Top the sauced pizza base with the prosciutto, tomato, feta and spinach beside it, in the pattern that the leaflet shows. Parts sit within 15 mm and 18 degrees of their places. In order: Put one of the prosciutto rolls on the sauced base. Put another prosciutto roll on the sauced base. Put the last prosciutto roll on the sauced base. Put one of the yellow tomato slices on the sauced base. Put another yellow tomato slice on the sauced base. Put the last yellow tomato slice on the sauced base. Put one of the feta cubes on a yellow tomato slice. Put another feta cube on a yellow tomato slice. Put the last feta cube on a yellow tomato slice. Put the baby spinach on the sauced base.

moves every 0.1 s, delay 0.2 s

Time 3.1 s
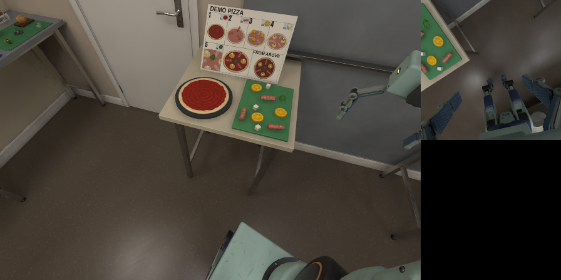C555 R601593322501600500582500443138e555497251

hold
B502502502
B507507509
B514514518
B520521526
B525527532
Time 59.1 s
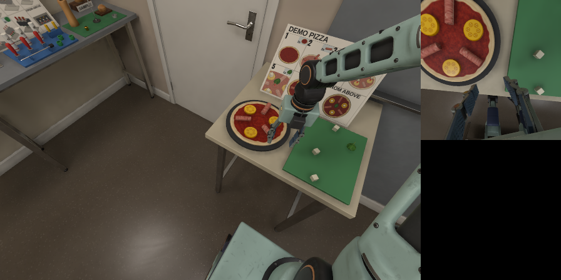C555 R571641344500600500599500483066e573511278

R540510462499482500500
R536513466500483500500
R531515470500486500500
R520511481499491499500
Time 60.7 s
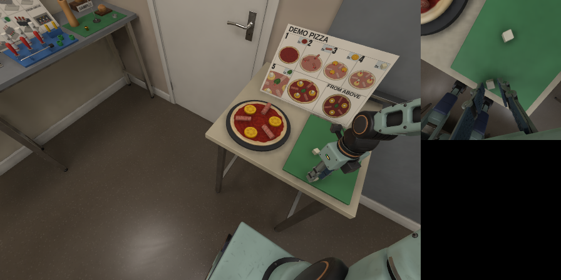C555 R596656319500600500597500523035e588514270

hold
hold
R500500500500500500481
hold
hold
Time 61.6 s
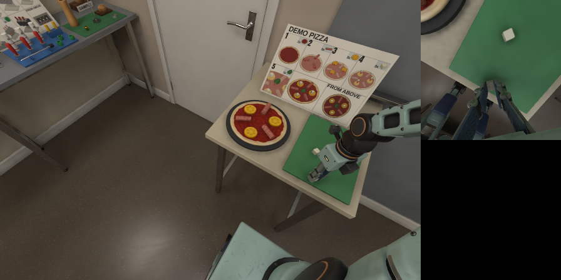C555 R596657319500600500597500522018e588514271

R500484500
R500479500
R500480500
R500486500
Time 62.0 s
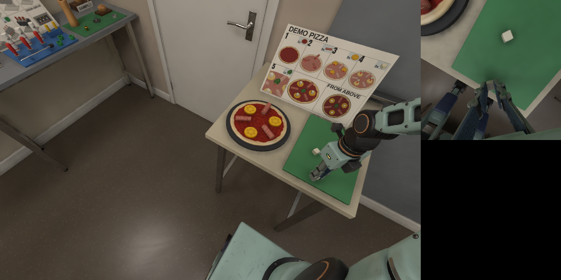C555 R596652319500600500597500522017e585511267

R500493500
R500498500
hold
hold
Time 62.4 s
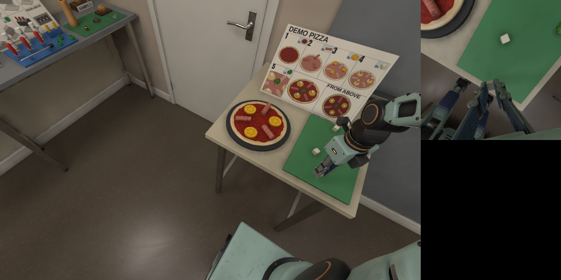C555 R596646319500600500597500522017e584509265

R497499503500499500500
R493497507500497500500
R484493516500494500500
R474491525500490500500
R465491533500486500500
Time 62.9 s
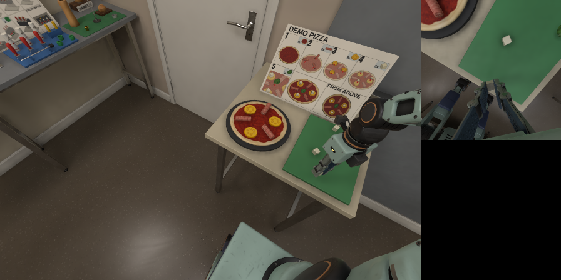C555 R594646321500600500597500525017e582509266

R460493538500484500500e497507521
R458496539500483500500
R458499540500483500500
R458501539500483501500
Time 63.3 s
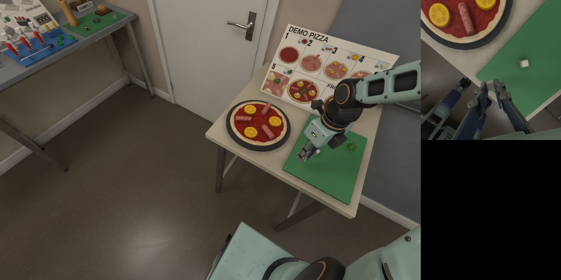C555 R579642336500600500589500545017e580512275

R458501540501483501500
R458502540501483500500
R458504539501483500500
R463507534501485500500
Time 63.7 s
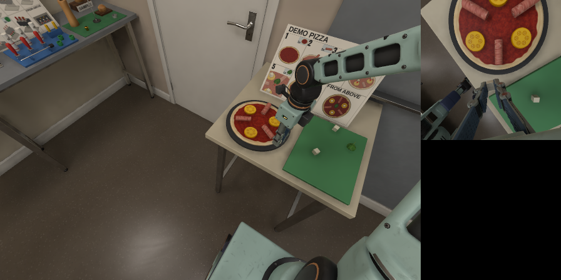C555 R561642354500600499575500567017e577520289

R469508529501488500500
R480509519501492501500
R490510510501496501500
R497512504e502509506
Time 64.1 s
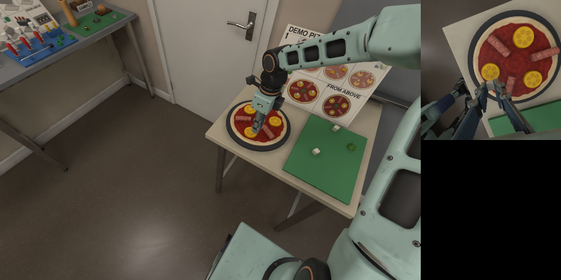C555 R546645368500600499559500580017e573528301

R500513501e503508505
R501512500e502506504
R500509499
hold
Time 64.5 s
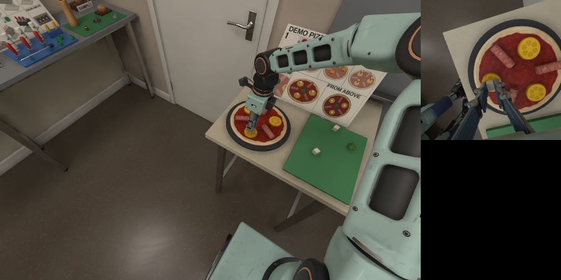C555 R544650370500600500558500582017e573531303

R500501500
hold
hold
R500500500500499500518
hold
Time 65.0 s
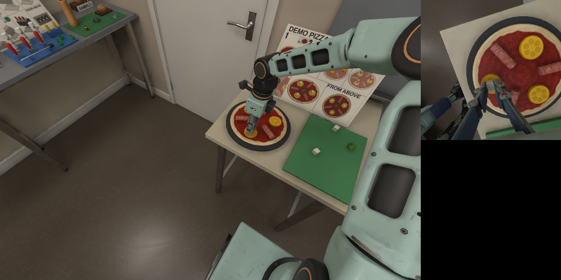C555 R544652369500600500558500582017e573532304

hold
hold
hold
hold
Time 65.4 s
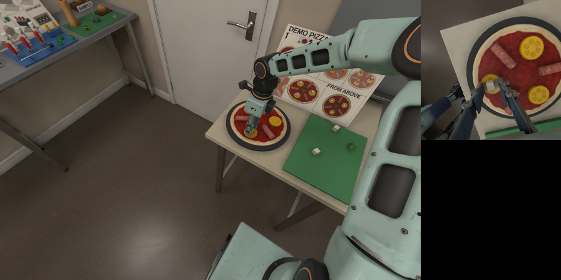C555 R544652369500600500557500582036e574532304

R500499500
R500496500500501500500
R502490499
R505482498500502500500
R513479495500504500500
R526481491500507500500
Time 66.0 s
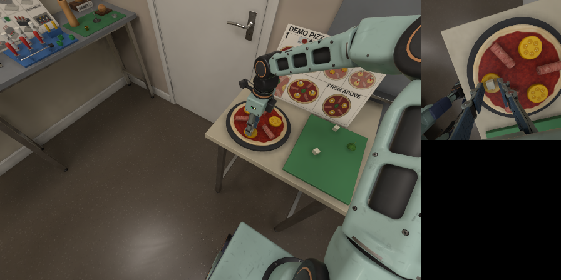C555 R545649369500600500558500581036e574529302

R537488487499509500500
R546494484499511500500
R549498483500513500500
R551500482500513500500
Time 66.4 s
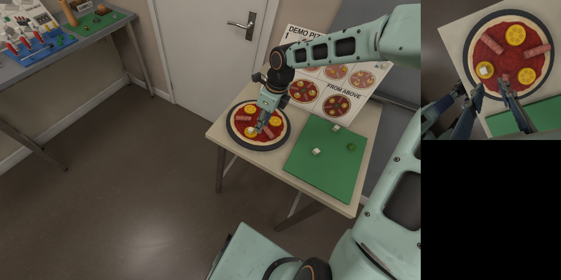C555 R557642365500600500567500574036e579523293

R549500483500513500500
R550501483499513500500e518498483
R549503483499513500500e519500484
R549508482500513499500
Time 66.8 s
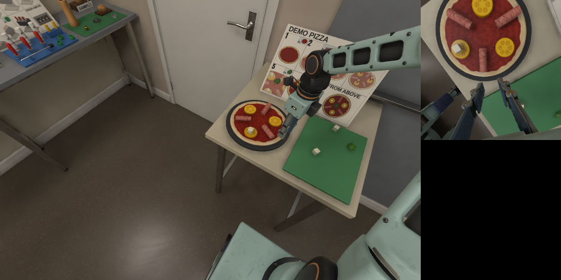C555 R579642357500600500580500560036e586521284

R546512483500512499500
R541515485500510500500
R531514490500508500500
R518509494
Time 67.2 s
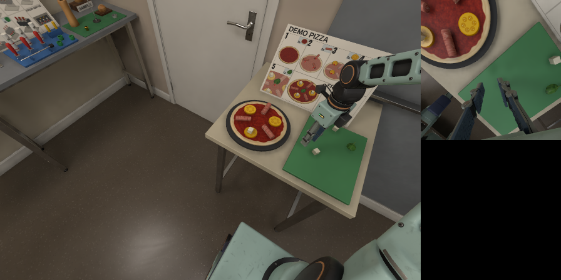C555 R600645349500600500590500544036e593523280

R508504497500502499500
hold
hold
hold
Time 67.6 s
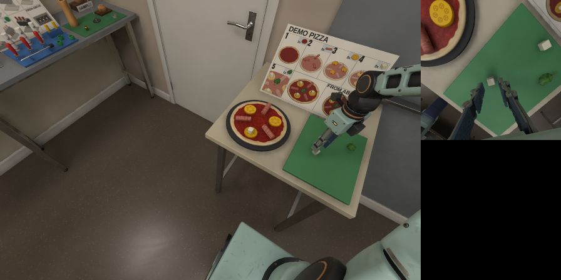C555 R607649346500600500592500538036e595524279

R500506500
R500513500
R499516500
R499515500
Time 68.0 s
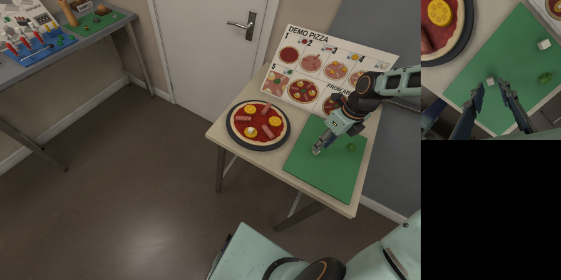C555 R607651346500600500592500538036e596525280

R500511500
R500507500
hold
hold
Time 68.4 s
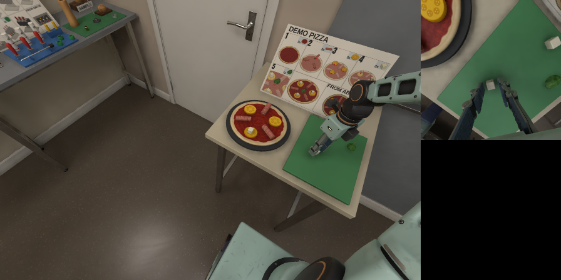C555 R606656346500600500592500538036e597528282

R500500500
hold
R500500500500500500480
hold
hold
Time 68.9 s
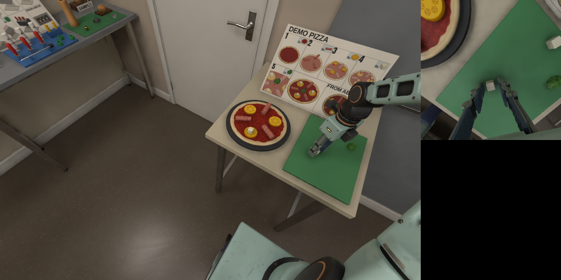C555 R606657346500600500592500538035e597528283

hold
hold
hold
R500499500500500500497
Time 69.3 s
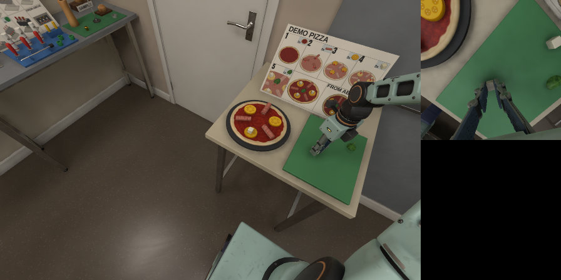C555 R606657346500600500592500538018e597528283

R500496500
R500491500
R500484500
R500479500
R501480500
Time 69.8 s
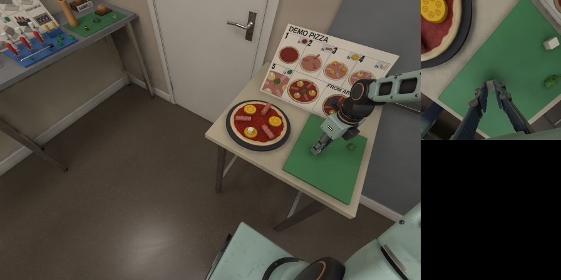C555 R606653346500600500592500538018e596526281

R500486500
R500493500
hold
R500500500
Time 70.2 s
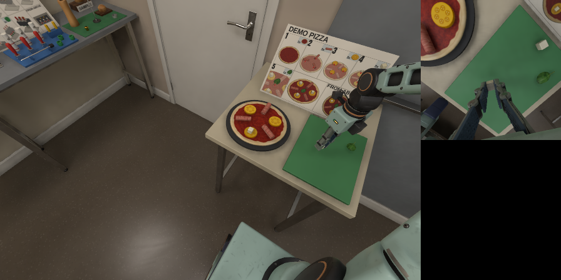C555 R606646346500600500592500538017e594522278

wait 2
R498499503500501500500
R493497507500503500500
R483494518499507500500
R474491529499511500500e488504518
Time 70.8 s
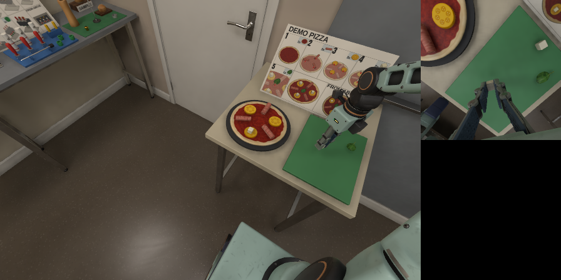C555 R606646347500600500593500537017e593523279

R465491538500514500500e484507525
R461493542500516499500e480509529
R459499544500516499500
R460504544500516500500
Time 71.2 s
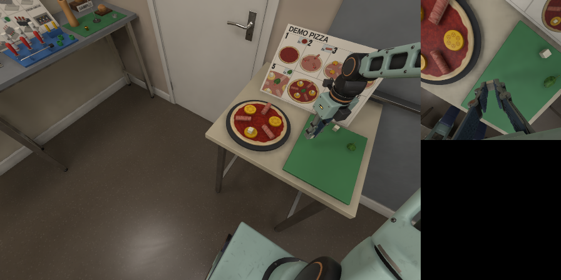C555 R593642361500600500598500520017e587525290

R464506539500515500500
R470507532501512500500
R479509522501508500500
R490511511501504500500
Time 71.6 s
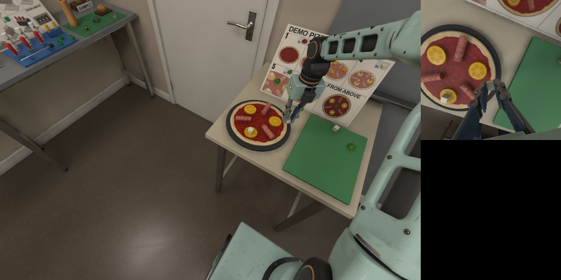C555 R577644379500600499600500497017e577534304

R497512504501502500500
R499513501
R500512500
R501508500
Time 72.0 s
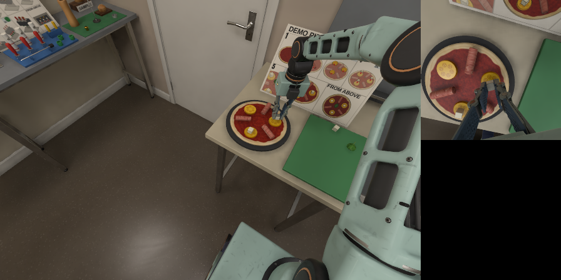C555 R573649383500600499600500491017e576538307

R501504499
hold
hold
R500501500
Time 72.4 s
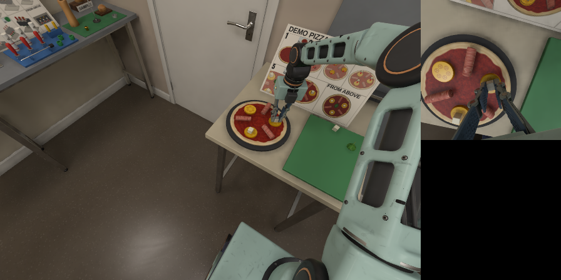C555 R573652383500600500600500491017e576538308

hold
hold
R500501500
hold
hold
R500501500500500500518
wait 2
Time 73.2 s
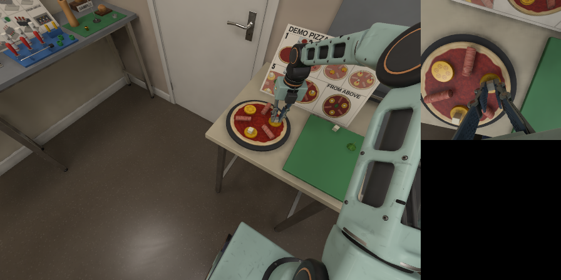C555 R573652383500600500600500491019e576538308

hold
hold
hold
R500498500
R500496500
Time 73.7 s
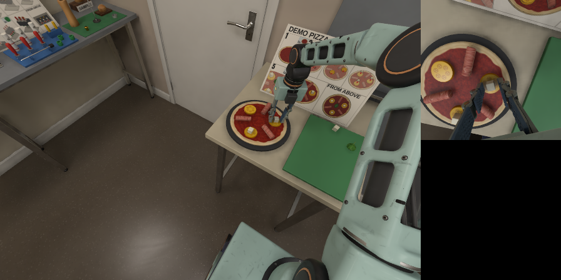C555 R573652383500600500600500491036e576539308

R502490500
R506483499500498500500
R517479498500494500500
R532480496500488500500
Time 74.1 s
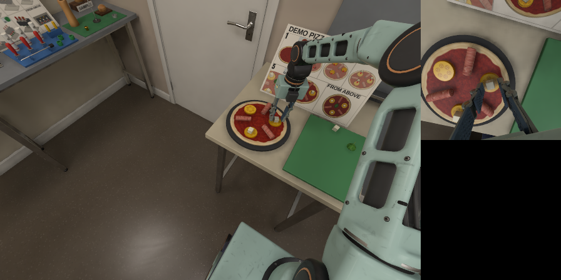C555 R574648383500600500600500492036e576536306

R546487494500484500500
R556494493500480501500
R561499493500478501500
R563501493500478500500e533516489
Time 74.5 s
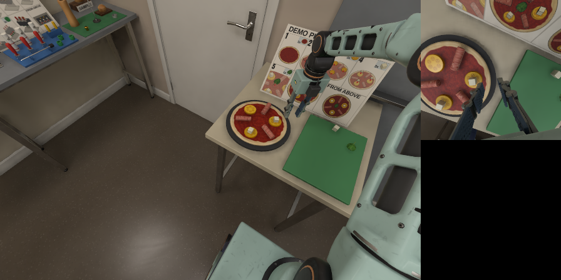C555 R592642381500600500599500515036e585536301

R560503493500478500500
R562508492500478500500
R558513492500479500500
R551516493501481499500
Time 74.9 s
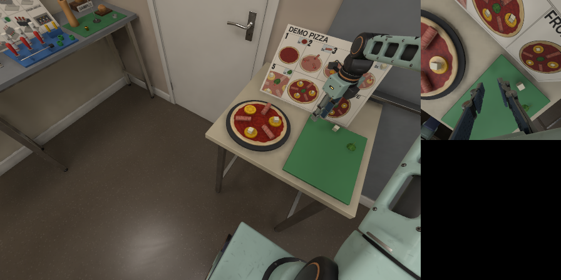C555 R619643377499600500589501546036e599545297

R537514496501487499500
R521509498500493499500
R509504500500496499500
R503501500
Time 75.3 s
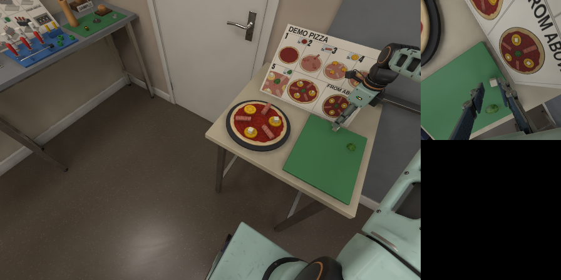C555 R636649374499600500578501563036e605554297

hold
hold
hold
hold
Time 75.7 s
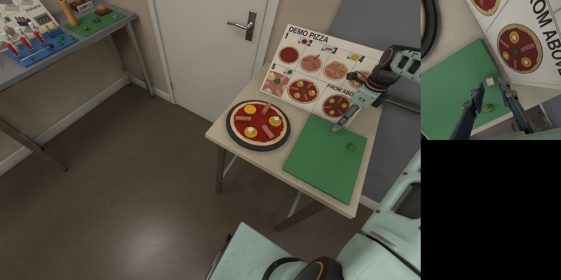C555 R637649374500600500576500564036e605554297

hold
R499499501
hold
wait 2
R500506499
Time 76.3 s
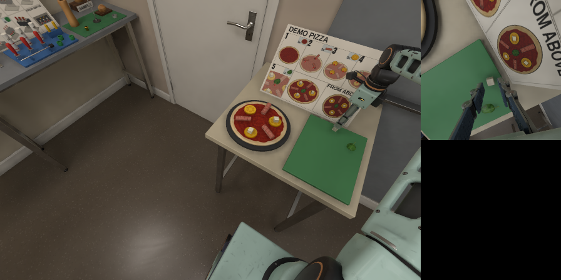C555 R637649374500600500576500564036e605554297

R500513499
R500516499
R500515500
R500511500
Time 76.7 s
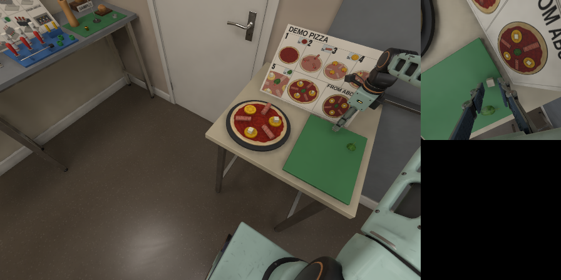C555 R637653374500600500576500564036e606556297

R500507500
hold
hold
hold
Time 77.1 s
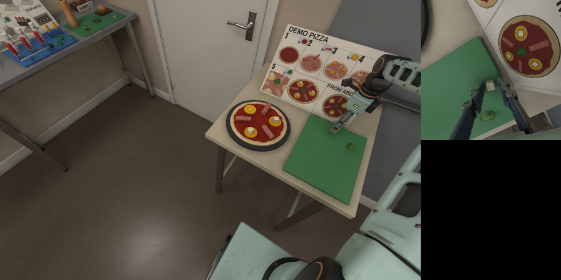C555 R637657374500600500576500564036e606558298

hold
R500500500500500500480
hold
hold
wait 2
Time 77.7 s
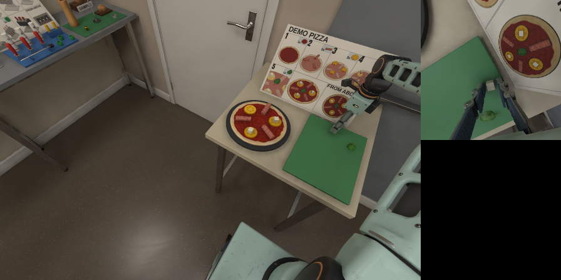C555 R637657374500600500576500564019e606558298

hold
R500499500500500500497
R500496500
R500491500
R500483500
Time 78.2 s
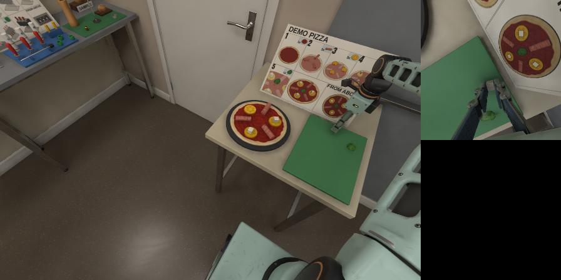C555 R637656374500600500576500564018e606557297

R500478500
R500480500
R500486500
R500493500
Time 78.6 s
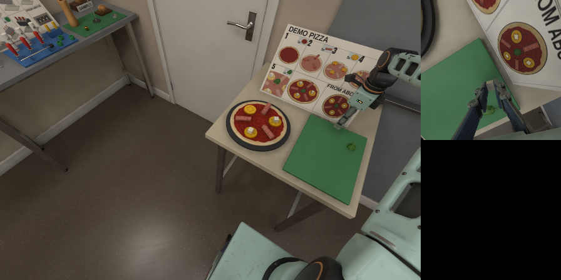C555 R637649374500600500577500564017e605553296

R500498500
hold
hold
R496499501
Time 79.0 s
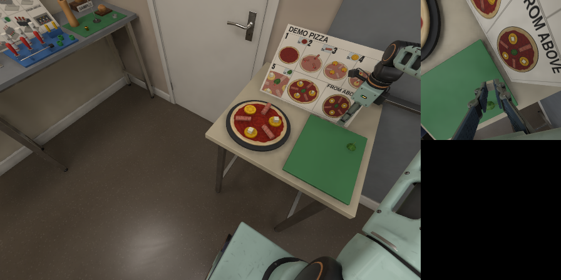C555 R637646374500600500576500564017e605553296

R490497503500501500500
R476494507500502500500
R462491511500503500500e487487504
R449491514500505500500e483486507
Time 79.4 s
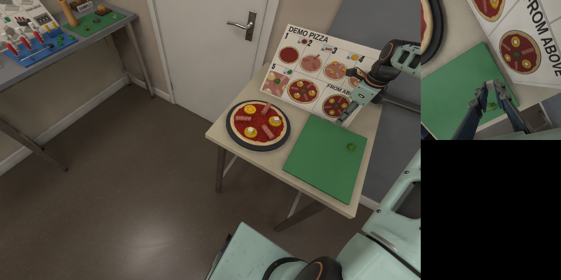C555 R631645376500600500577500563017e603550297

R442492516500505500500
R441496517499505500500
R439498517500505500500
R440500516500505500500
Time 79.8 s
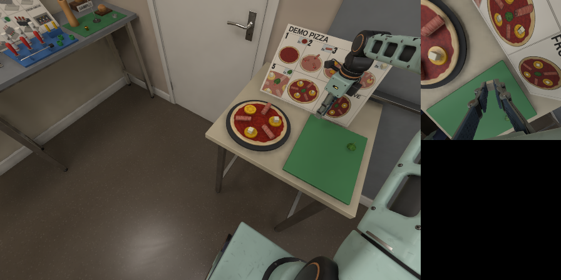C555 R608642383500600500582500558017e593544301

R441500517500505501500
R439501518500505501500
R441501517500505500500
R439502517500505500500e471507517
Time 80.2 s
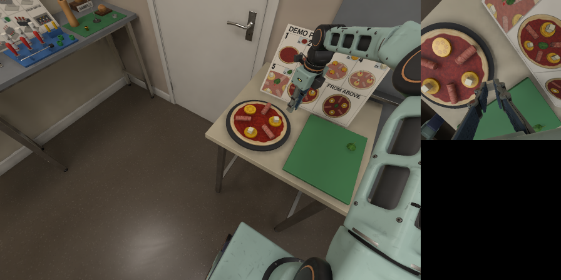C555 R582642391500600500586500551017e581543308

R441504517500505500500e472511517
R446506515500505501500
R455507513501504501500
R472509508501502500500
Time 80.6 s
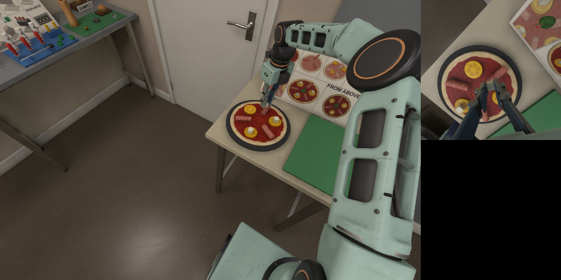C555 R556643398500600499590500544017e569547316

R486511504500501500500
R495512502
R498513501
R500512500
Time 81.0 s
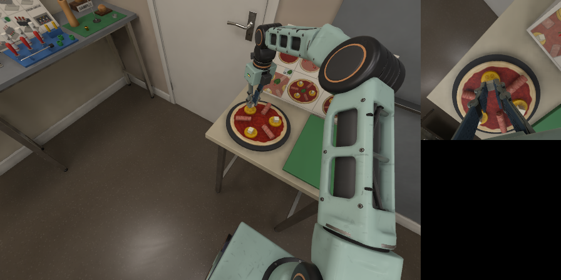C555 R548648401500600499591500542017e563551319

R501509500
hold
hold
hold
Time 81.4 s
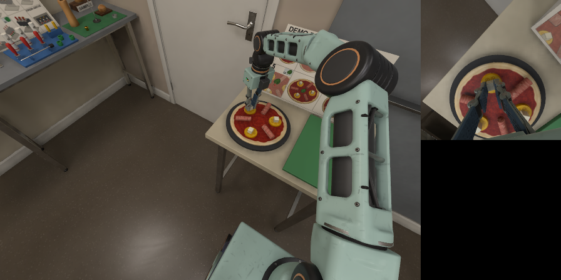C555 R548652401500600500591500542017e563553320

R500500500500500500540
R500500500500500500540
R500500500500500500540
R500500500500500500540
R500500500500500500533
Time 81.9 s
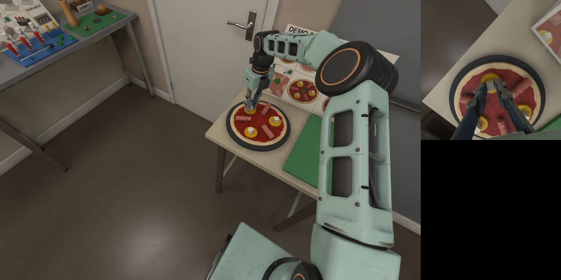C555 R548652401500600500591500542034e564553320

hold
hold
hold
hold
